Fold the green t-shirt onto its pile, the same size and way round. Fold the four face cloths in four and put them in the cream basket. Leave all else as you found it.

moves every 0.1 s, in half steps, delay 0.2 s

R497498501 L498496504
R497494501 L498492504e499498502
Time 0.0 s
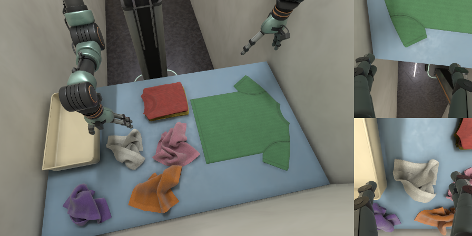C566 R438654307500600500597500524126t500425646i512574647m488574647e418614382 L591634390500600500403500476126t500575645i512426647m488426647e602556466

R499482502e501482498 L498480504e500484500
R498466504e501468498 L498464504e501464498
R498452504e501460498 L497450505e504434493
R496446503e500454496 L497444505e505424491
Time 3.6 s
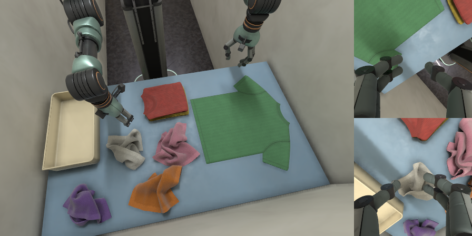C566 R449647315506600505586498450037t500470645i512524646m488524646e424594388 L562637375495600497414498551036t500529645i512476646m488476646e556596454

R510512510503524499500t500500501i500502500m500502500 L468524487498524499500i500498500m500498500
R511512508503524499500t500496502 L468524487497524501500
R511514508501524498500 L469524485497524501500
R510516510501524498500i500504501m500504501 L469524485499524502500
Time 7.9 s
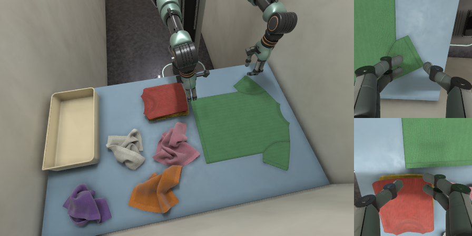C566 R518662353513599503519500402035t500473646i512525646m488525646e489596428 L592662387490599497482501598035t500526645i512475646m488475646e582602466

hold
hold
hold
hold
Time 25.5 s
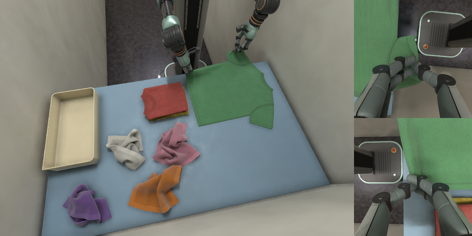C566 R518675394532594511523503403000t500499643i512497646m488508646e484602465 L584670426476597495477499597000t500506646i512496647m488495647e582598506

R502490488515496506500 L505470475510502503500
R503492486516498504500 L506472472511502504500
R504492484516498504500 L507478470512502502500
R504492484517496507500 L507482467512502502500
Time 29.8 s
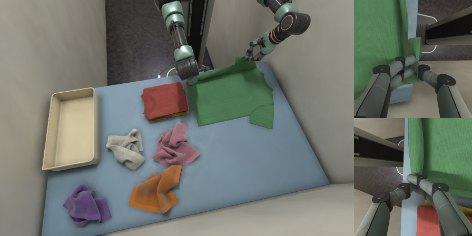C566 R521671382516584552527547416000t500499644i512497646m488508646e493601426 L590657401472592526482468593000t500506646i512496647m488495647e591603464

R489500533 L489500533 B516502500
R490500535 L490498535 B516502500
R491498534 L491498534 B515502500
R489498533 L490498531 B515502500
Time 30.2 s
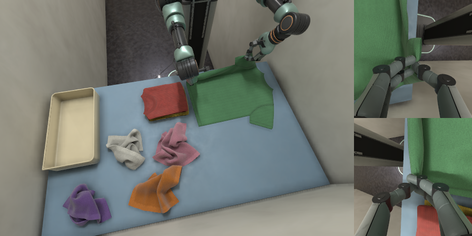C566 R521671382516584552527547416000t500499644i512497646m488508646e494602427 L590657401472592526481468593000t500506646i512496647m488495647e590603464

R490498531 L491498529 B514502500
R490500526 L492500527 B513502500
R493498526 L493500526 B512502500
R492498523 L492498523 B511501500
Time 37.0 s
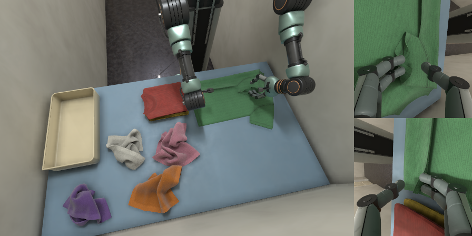C566 R524680369510571570527566429028t500476645i512520646m488522646e500597394 L598679370467579552488442581029t500524645i512477646m488478646e606595410

R503496495489502499500 L501494494491500495500t500499500i500501500m500501500
R503494490487502500500 L503494490487498495500
R503494486487502500500 L503494486487498495500
R503494481487502500500 L505494482489498496500
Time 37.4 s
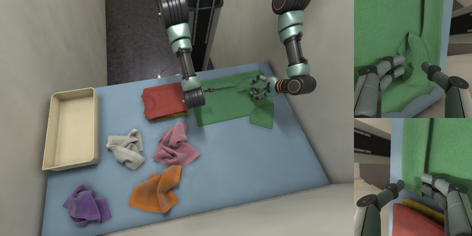C566 R525680368511575566527561426028t500477645i512521646m488522647e499598397 L598678368468582548487446583029t500523646i512477647m488478647e606596411

R505494478489500499500 L504494480489500494500
R503496486494500499500 L503496486493500496500
hold
hold
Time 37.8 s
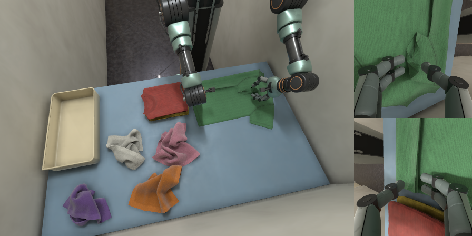C566 R526679364512580559527555421028t500477645i512522646m488522647e499599399 L600677364471586541484453587028t500523646i512478647m488478647e605597413

hold
hold
hold
R498498504
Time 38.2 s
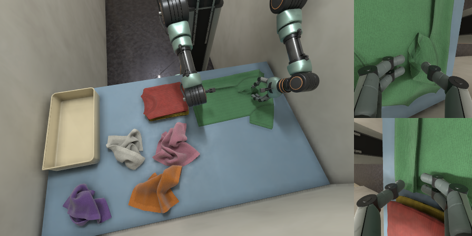C566 R526679363512580559527554420028t500477645i512522646m488522647e499599399 L600677364471587541484454587028t500523646i512478647m488478647e605597413

hold
hold
hold
R503490486491500500500 L504490484492500498500
R508482468483502498500 L509482464485500494500
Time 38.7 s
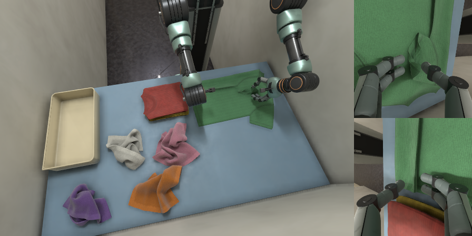C566 R526679364512580559527554420028t500477645i512522646m488522647e499599399 L600677364471587541484454587028t500523646i512478647m488478647e605597413

R509480462479502497500 L511478456483498493500
R508482461479502497500 L508480456483498493500
R508484461477502496500 L508484456481498492500
R509488464479502497500 L507488458481500492500
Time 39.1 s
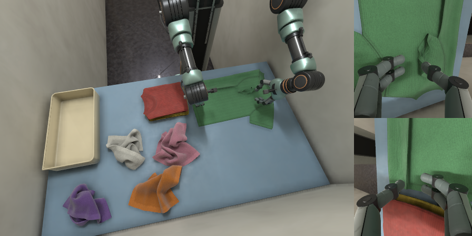C566 R527676357514586549526544414028t500477645i512522646m488522647e500599401 L602674356474591532482463591028t500523646i512478647m488478647e604597413

R508490465479502497500 L508492461481500492500
R509492464479502497500 L508494461482498495500
R509496464480502498500 L508496461485498494500
R508498465480502498500 L509498464488500493500
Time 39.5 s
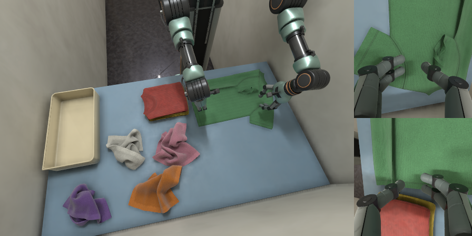C566 R529674348516593534526529408028t500477645i512522646m488522647e500600403 L603672346479596519480476595028t500523646i512478647m488478647e604596412

R508500465483502498500 L507500463488500493500
R507502467483502498500 L506504464487500495500
R506502464482502499500 L506506464487498495500
R507504467482502499500 L508506465488498493500
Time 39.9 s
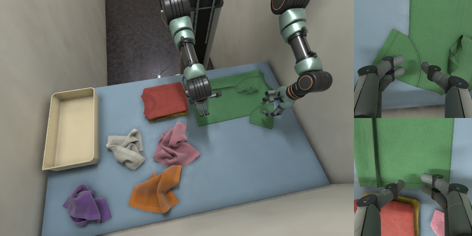C566 R531674340518596522525517405028t500477645i512522646m488522647e501600403 L605673338483598510478486597028t500523646i512478647m488478647e604595409

R507506467480502498500 L507508467488500493500
R507508470483500498500 L505510466488500493500
R507512470483500498500 L504514468488500493500
R507512470482502499500 L505514471488500493500
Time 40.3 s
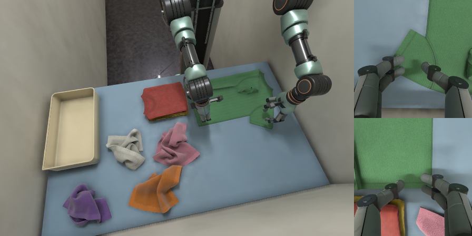C566 R532675332519598508524504403028t500477645i512522646m488522647e502599402 L607675330487599501478496597028t500523646i512478647m488478647e604593405

R502506483 L502510483
R500500496496500500500
hold
hold
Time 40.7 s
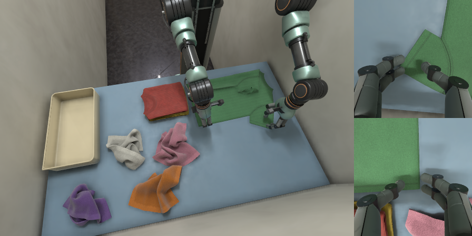C566 R534678327520598500523495403028t500477645i512522646m488522647e502599402 L608678324491599495477503597028t500523646i512478647m488478647e604591401

R499506502 L502506501
R499514502 L505514498
R499518502 L508518498
R499518502 L508518498
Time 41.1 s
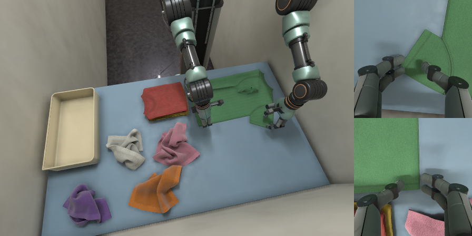C566 R534679327520598499523495403028t500477645i512522646m488522647e502599401 L608679324491599495477503597028t500523646i512478647m488478647e604590401

R498518504 L508518498
R496518503 L505518498
R496520503502500501500 L505518498
R498518504 L505516498
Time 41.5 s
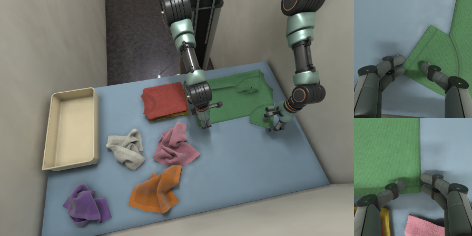C566 R534683327520598499523495403028t500477645i512522646m488522647e502599400 L610683323491599495477503597028t500523646i512478647m488478647e606587396

R499508502
R499502502 L502502505502500501500
hold
Lm500498501
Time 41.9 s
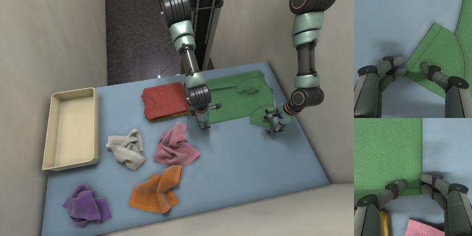C566 R533686327519598500523495403028t500477645i512522646m488522647e501598398 L611686322491599495477503597027t500523646i512478647m488479646e608581390

hold
Rt500499501 Lm500497501
Rt500503501i500496500m500496500 Lt500496500i500505500m500502501
R499502506t500504500m500495500 L499502511t500495500m500504501
R497502510t500505500i500496500m500495500 L499502515t500495500i500506500
R498502512t500505500i500496500m500495500 L497502519t500495500i500506500m500505500
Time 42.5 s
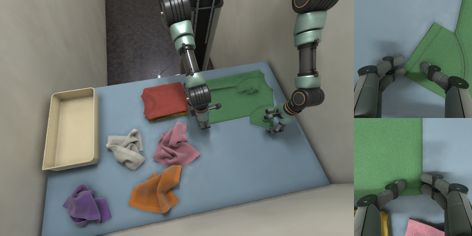C566 R533686327519598500523495403027t500477645i512521646m488522647e501598398 L611686322490599495477502597027t500523646i512478647m488479646e609580388

R498502512t500505500i500496500m500495500 L494502519t500495500i500506500m500505500
R498502512t500505500i500496500m500495500 L495502518t500495500i500506500m500505500
R498502512t500505500i500496500m500495500 L496502516t500495500i500506500m500504500
R498502512t500505500i500496500m500495500 Lt500495500i500506499m500504500
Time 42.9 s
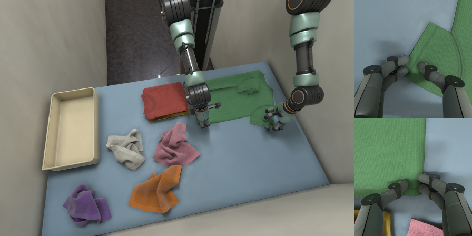C566 R533686328519598500523495403017t500483645i512516646m488517647e501599400 L611686324491599495477503597015t500516645i512485647m488484646e607585393

Rt500505500i500496500m500495500 L496502511t500495500i500506499m500504500
R498502508t500505500i500495500m500494500 Lt500495500i500506500
Rt500505500i500495500m500494500 L497502510t500495500m500504501
Rt500505500i500495500m500494500 Lt500495500i500505500
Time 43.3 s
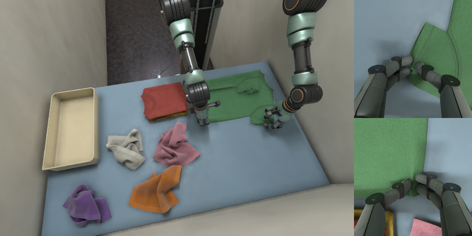C566 R533686330519598500523495403007t500489645i512512646m488513647e501599401 L610686325491599495477502597003t500511645i512492647m488489646e607587396

R499504506t500505500i500495500m500494500 Lt500495500i500506500m500504501
Rt500505500i500495500m500493499 Lt500494499m500505500
Rt500506499i500494499m500493499 Lt500498499m500505500
Rt500502499i500493499m500492499 Li500504498m500506500
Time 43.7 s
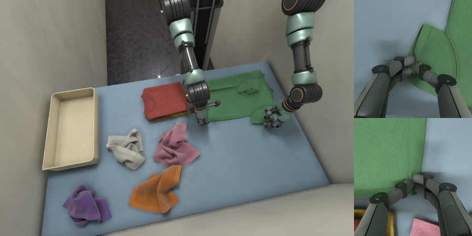C566 R533686330519598499523495403000t500493646i512508647m488509647e501599402 L610686326491599495477502597000t500507646i512494648m488492647e607587397

Lt500492496i500509496m500504498
Rt500508496i500493497m500493497 Lt500480490i500517492m500512494
Rt500521489i500486492m500485492 Lt500470482i500525486m500519489
Rt500531481i500478487m500478487 Lt500468479i500527484m500523487
Rt500533478i500475485m500475485
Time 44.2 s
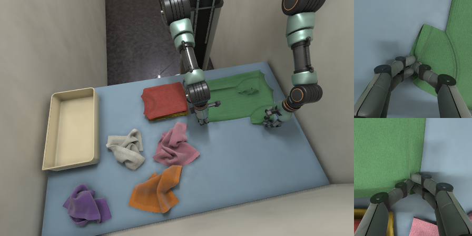C566 R533685330519598499523495403000t500492647i512505648m488507648e501599402 L610686326491599495477502597000t500507646i512497648m488495646e607587397

Rt500532479m500475486
Rt500531479
Lm500522488
L498500508
R498498508499500497500 L497492510497500501500
R496490511497502496500 L496480511496498500500
R496484511496502495500 L495468513495498502500
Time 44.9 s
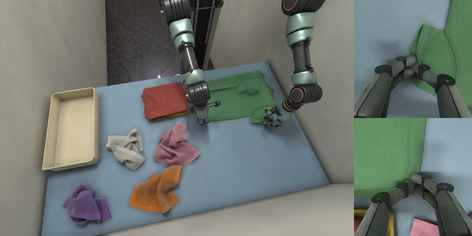C566 R533686330519598499523495403000t500495646i512505647m488506647e501599402 L610686326490599496477502597000t500506646i512498648m488495646e607588397

R497480510494500494500t500527483i500479488m500479489 L495464513493500501500
R498480508494500494500t500521488i500484492m500484492 L498468512493500501500
R499482506496500495500t500516492i500488494m500488495 L499470511495500502500
R497482505497502494500 L500468509495500502500
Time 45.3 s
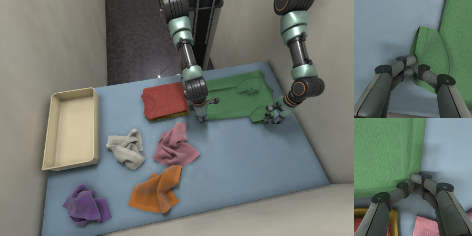C566 R532683332523597497522491403000t500495646i512505647m488506647e500601407 L609681328490599491477506597000t500506646i512498648m488495646e604594407

R497484505496502495500 L497470510495500502500
R499488506497500496500 L496480507496500500500
L498492504
R499498502
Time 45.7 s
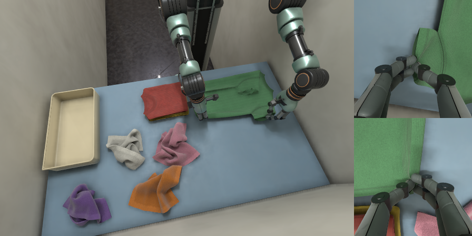C566 R532680332526596493521488403000t500495646i512505647m488506647e498602411 L609674329489599487477510597000t500506646i512498648m488495646e603597414

hold
hold
hold
hold
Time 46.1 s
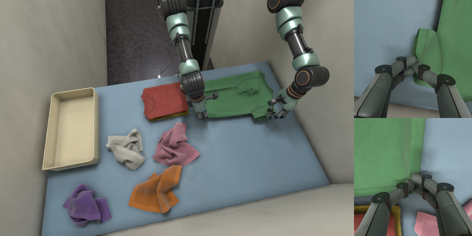C566 R532679333527596493521487403000t500495646i512505647m488506647e498602411 L609673330489599487477511597000t500506646i512498648m488495646e603597414

R498492508495500497500 L498480517495500502500
R497486514489502494500 L493464530488498505500
R495484518487502495500 L491458541485498506500
R495484518487502495500 L490460543484500505500
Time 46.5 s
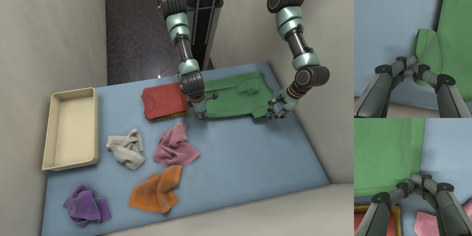C566 R532679333528596492521486403000t500495646i512505647m488506647e498602413 L609672330489598485477512597000t500506646i512498648m488495646e603598416

R496486516488500493500 L490466543486500504500
R496488516488500493500 L489472542486500504500
R495492518488502493500 L489476542486500504500
R496492520488502493500 L487478548485500506500
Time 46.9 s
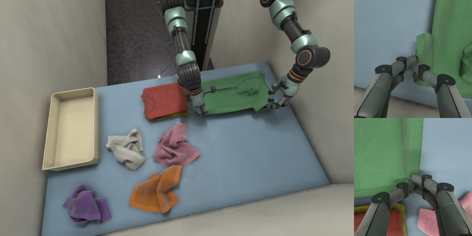C566 R531676336532593483519476405000t500495646i512505647m488506647e496603422 L607664339485596475475521595000t500506646i512498647m488495646e601602432

R496492520485502494500 L489480553484498505500
R496492520485502494500 L488482555484498505500
R495494522485502494500 L486486554484500505500
R494496519485502494500 L487492552485500503500
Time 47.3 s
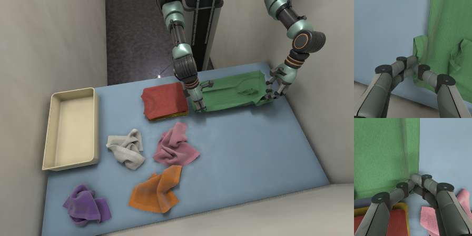C566 R530674339535590474517466407000t500495646i512505647m488506647e494603431 L604659348483592464474531592000t500506646i512499647m488495646e599603447

R495500518484502496500 L487498548485500503500
R494502515486502497500 L488504546486498501500
R496502516487502495500 L488510546487498502500
R496504516487502495500 L487514548487500502500
